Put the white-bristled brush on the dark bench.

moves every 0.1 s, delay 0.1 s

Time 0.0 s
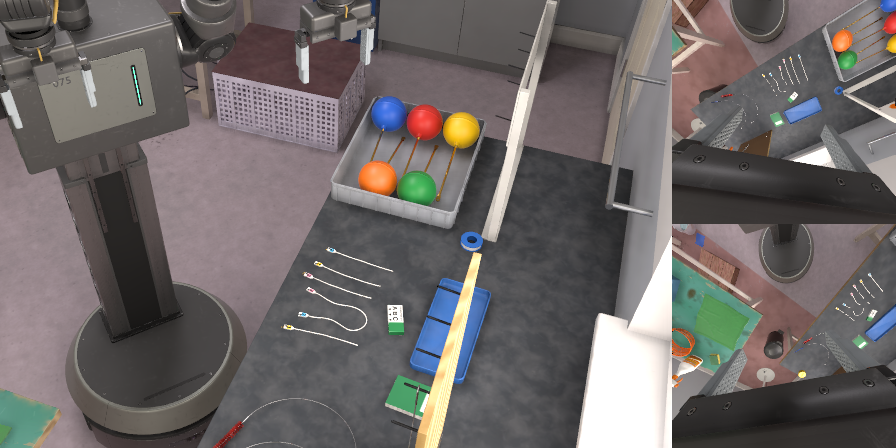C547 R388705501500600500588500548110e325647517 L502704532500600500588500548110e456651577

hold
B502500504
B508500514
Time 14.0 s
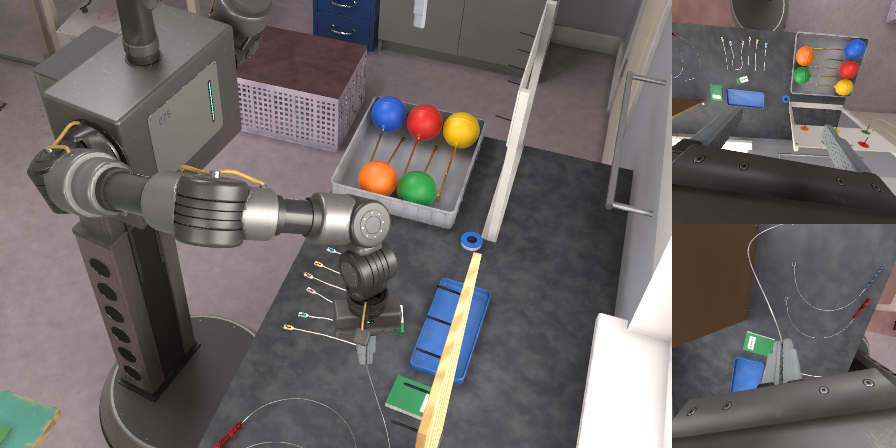C547 R516796443502599485401500488001e458704444 L548704582500600500548500588110e486651595

R496548532500500500500
R496548531
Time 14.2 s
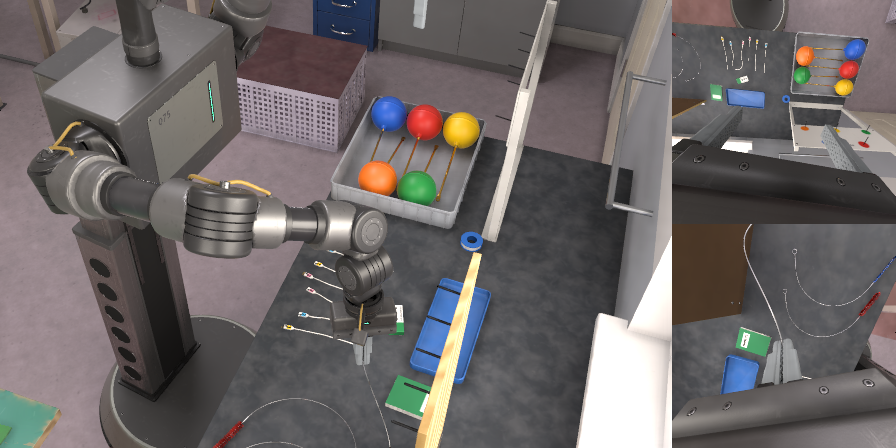C547 R516806450502599484401500487001e461710445 L548704582500600500548500588110e486651595

R496550530e515531512
R496551527
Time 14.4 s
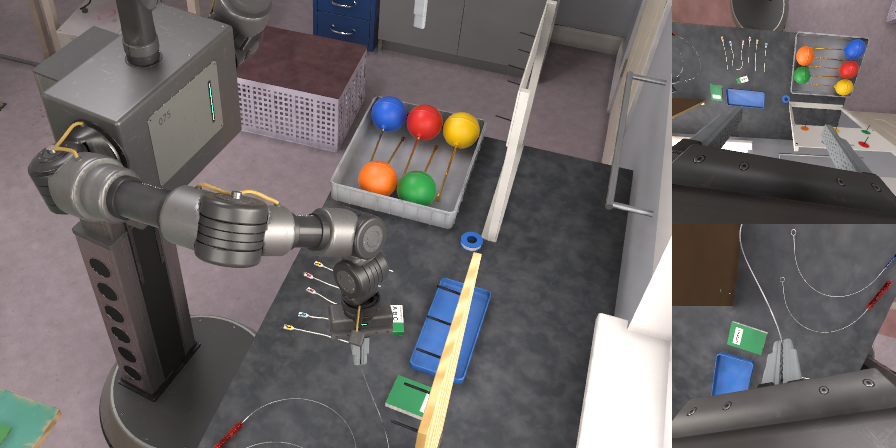C547 R515816456502599484401500487001e465717447 L548704582500600500548500588110e486651595

R496551525
R496551523
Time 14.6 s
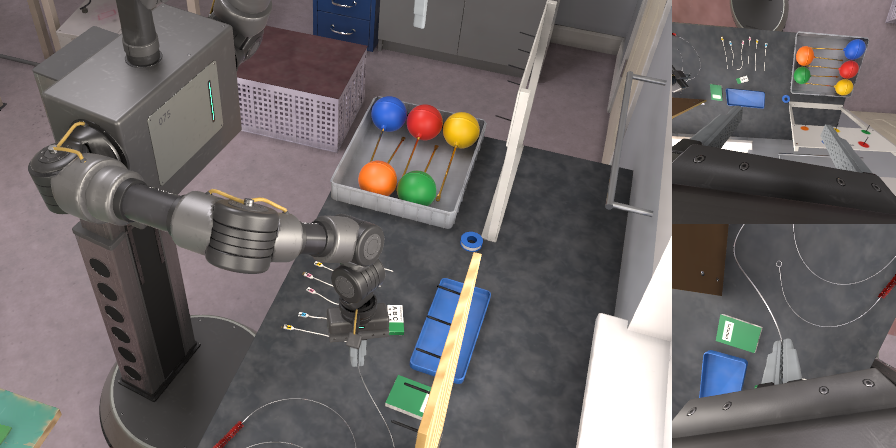C547 R514826462502599484401500487001e468723450 L548704582500600500548500588110e486651594

R497551520
R498549517e504548510
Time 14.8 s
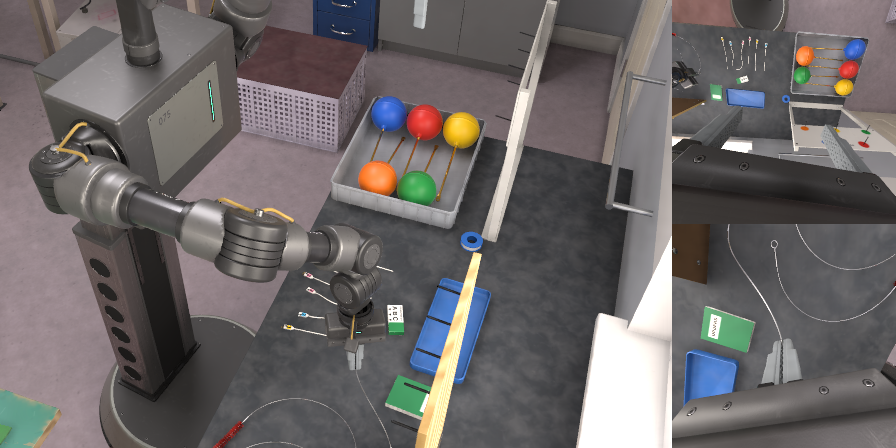C547 R513837467502599484401500487001e470732453 L548704582500600500548500588110e486651594

R498544512e500549506
R498538507
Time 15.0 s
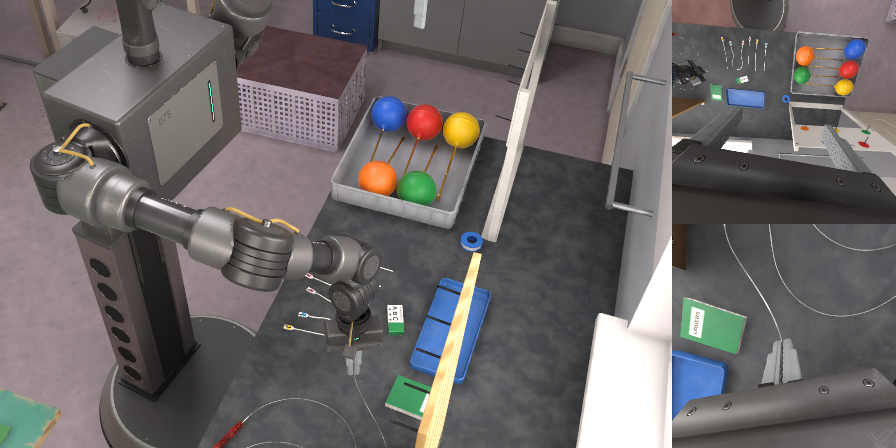C547 R513847471502599484401500487001e472741455 L548704582500600500548500588110e486651594

R499527504
R500517502
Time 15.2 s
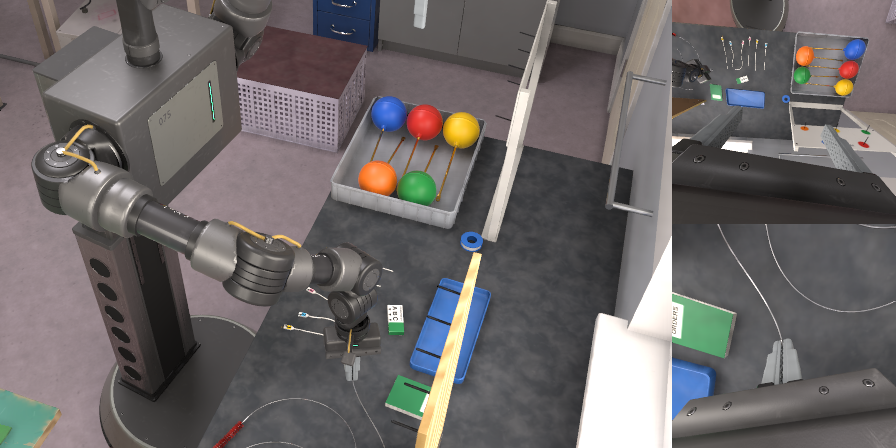C547 R513856472502599484401500487001e471750456 L548704582500600500547500588110e486651595

R500508501
hold
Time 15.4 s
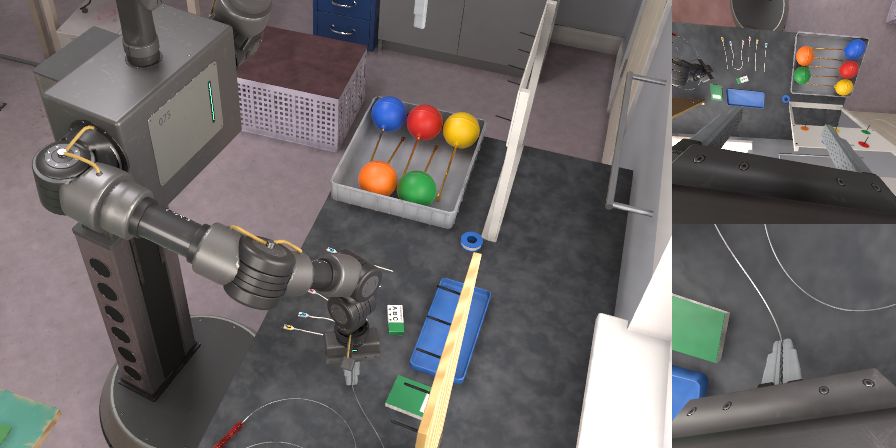C547 R513859473502599484401500487001e471753458 L548704582500600500548500588110e486651595

hold
hold
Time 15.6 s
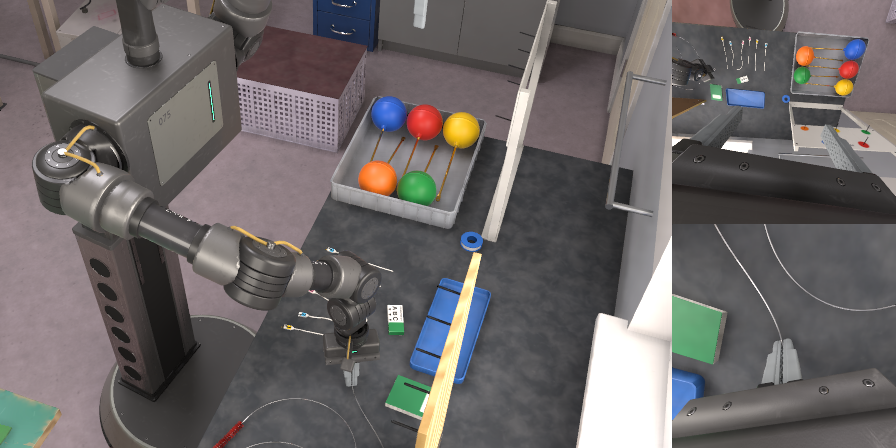C547 R513860473502599484401500487001e471754458 L548704582500600500548500588110e486651595

R500500500500500500514
R500500500
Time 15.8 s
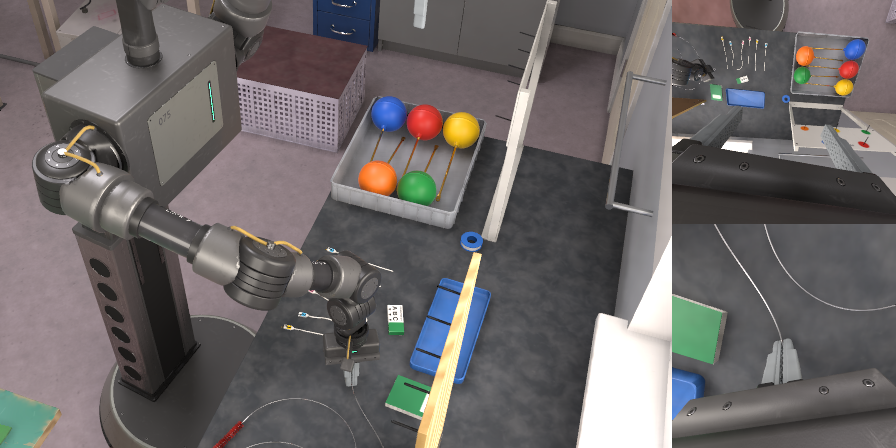C547 R513860473502599484401500487001e471754458 L548704582500600500548500588110e486651595

hold
hold
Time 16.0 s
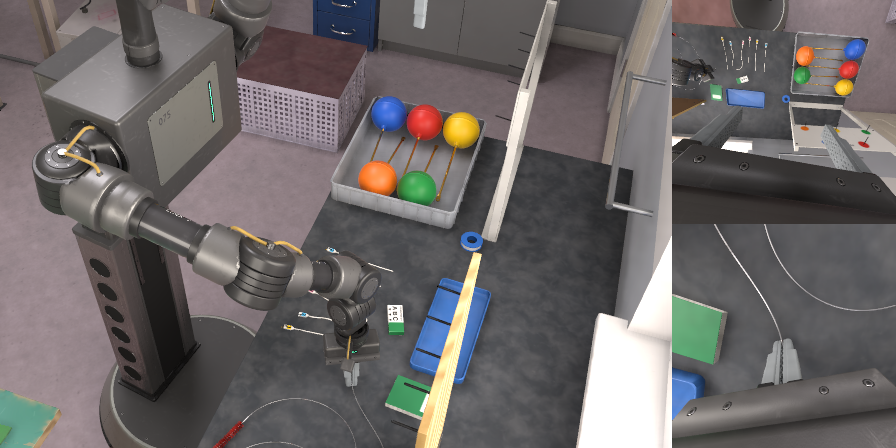C547 R513860473502599484401500487005e471754458 L548704582500600500548500588110e486651595

R500497500500500500512
R500486501
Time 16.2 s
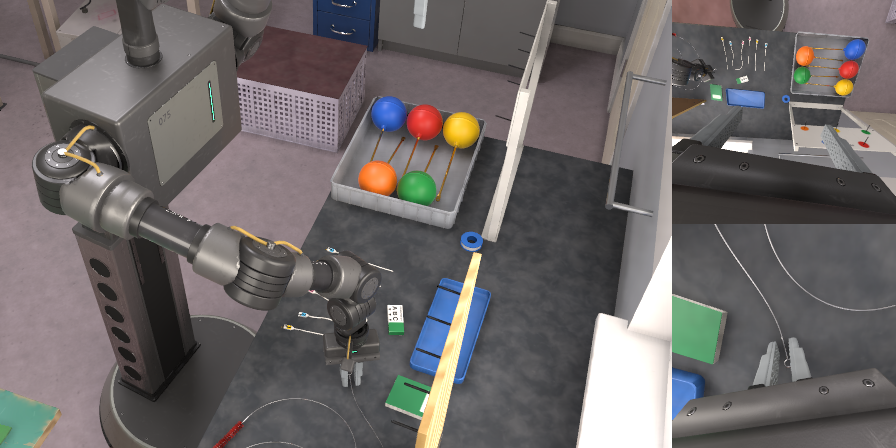C547 R513860473502599484401500487015e471754458 L548704582500600500548500588110e486651595

R500472502500500500522
R499457503
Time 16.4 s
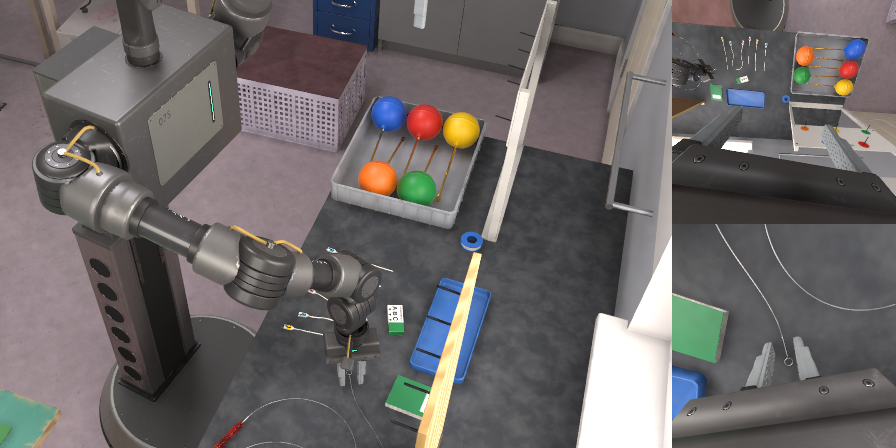C547 R513858473502599484401500487027e471752457 L548704582500600500548500588110e486651595

R499447504500500500524
R499444504
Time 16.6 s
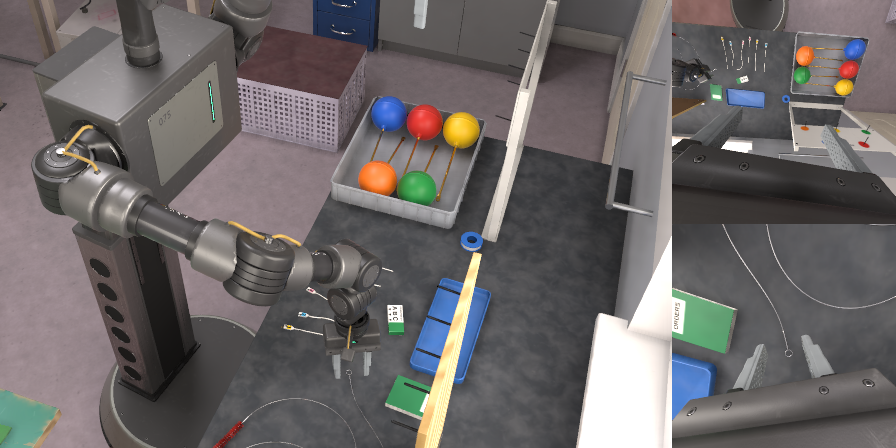C547 R513850474502599484401500487050e471746455 L548704582500600500548500588110e486651595

R499449505e498463495
R499468503e499475499
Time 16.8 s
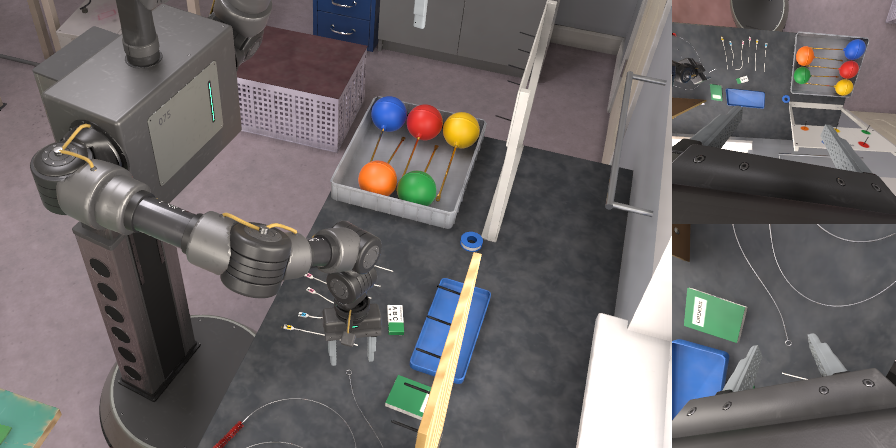C547 R512838475503599484401501487066e471738453 L548704582500600500548500588110e486651595

Re500489500
hold
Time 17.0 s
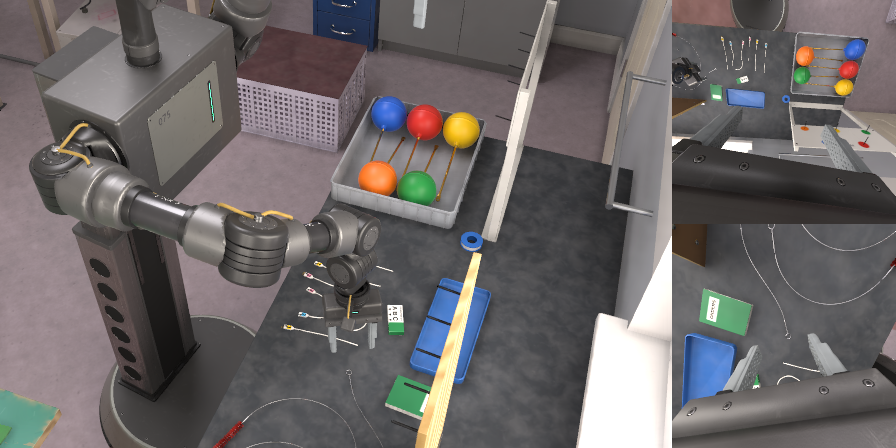C547 R512830475503599484401501487066e470732453 L548704582500600500548500588110e486651595

hold
R500500499
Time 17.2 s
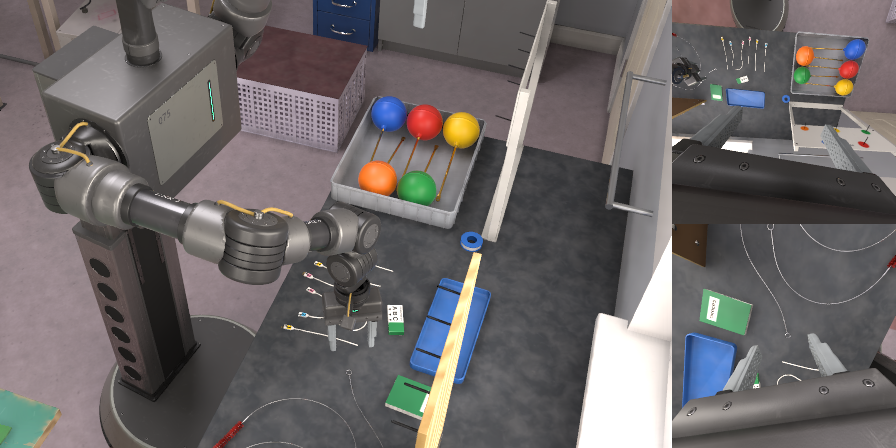C547 R512830475503599484401500487066e470732453 L548704582500600500548500588110e486651594

R500499500
hold
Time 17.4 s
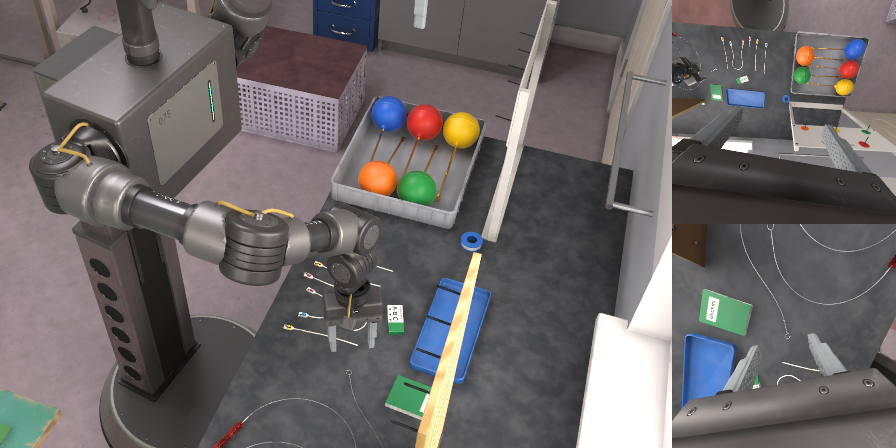C547 R512831475502599484401500487066e470732453 L548704582500600500548500588110e486651594

R500499501
R500499500
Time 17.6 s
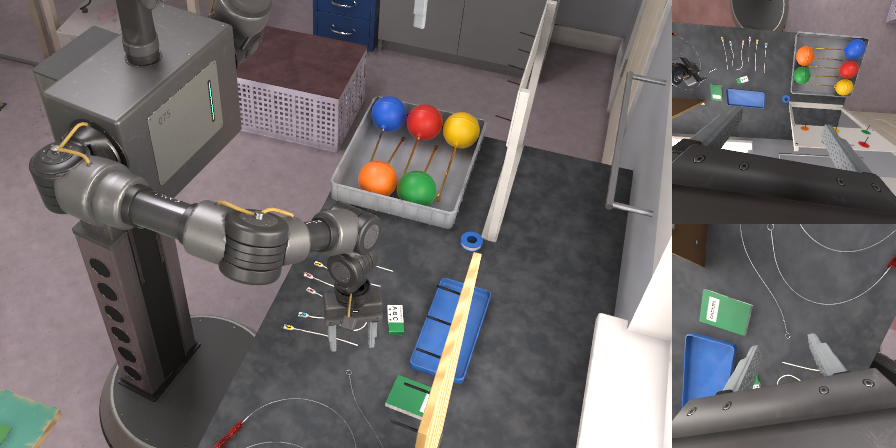C547 R512830475502599484401500487066e470732453 L548704582500600500548500588110e486651594

hold
hold
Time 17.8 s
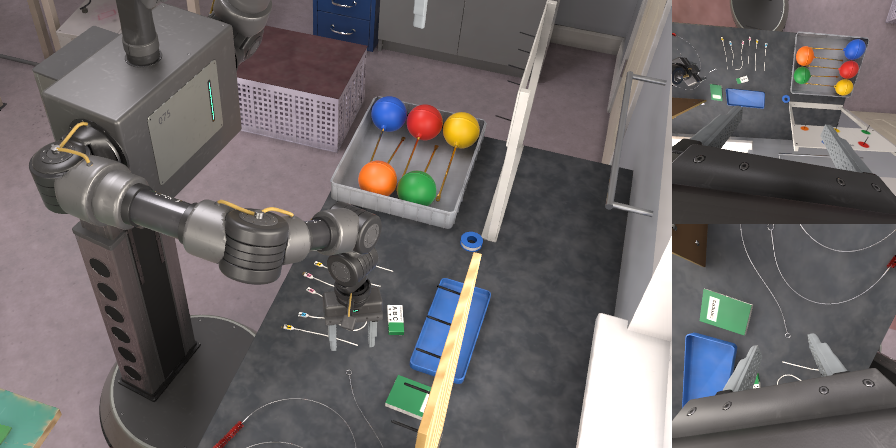C547 R512830475502599484401500487066e470731453 L548704582500600500548500588110e486651594

hold
hold
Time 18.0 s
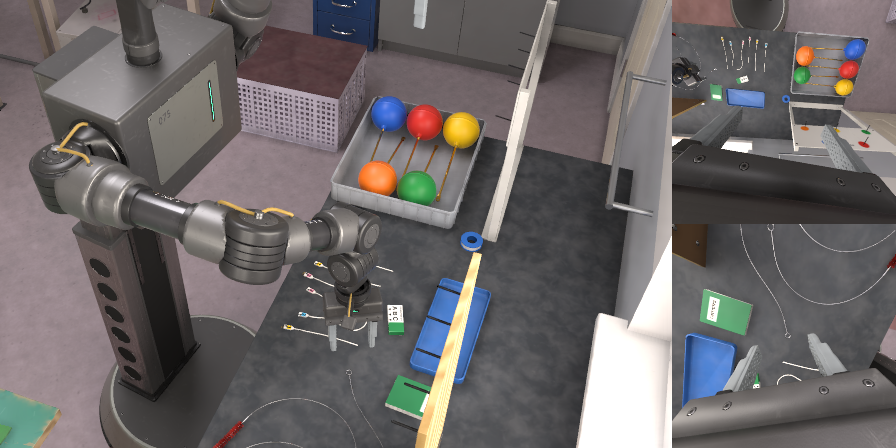C547 R512830475502599484401500487066e470731453 L548704582500600500548500588110e486651594

hold
hold
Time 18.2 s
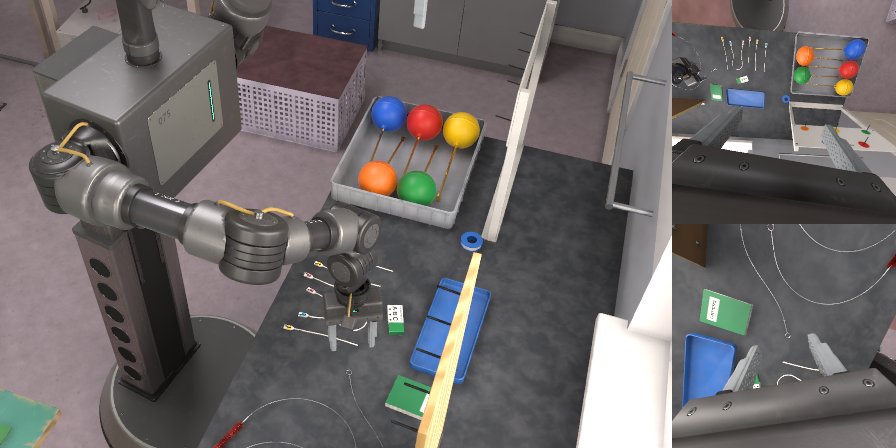C547 R512830475502599484401500487066e470731453 L548704582500600500548500588110e486651594

hold
hold
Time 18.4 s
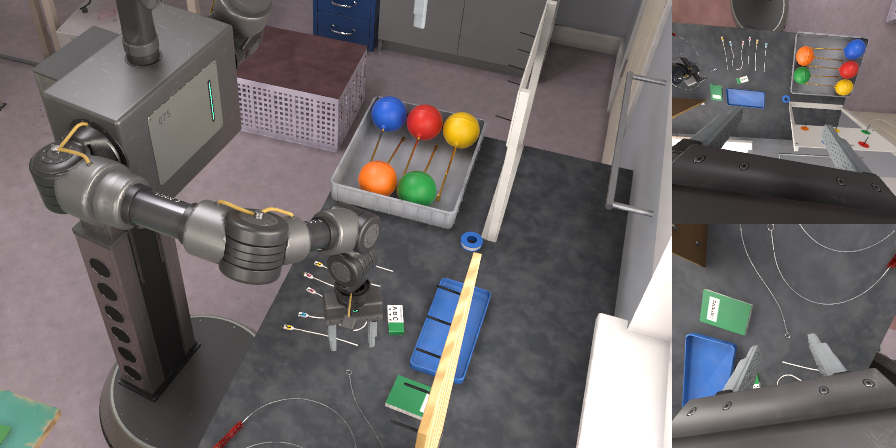C547 R512830475502599484401500487066e470731453 L548704582500600500548500588110e486651594

done
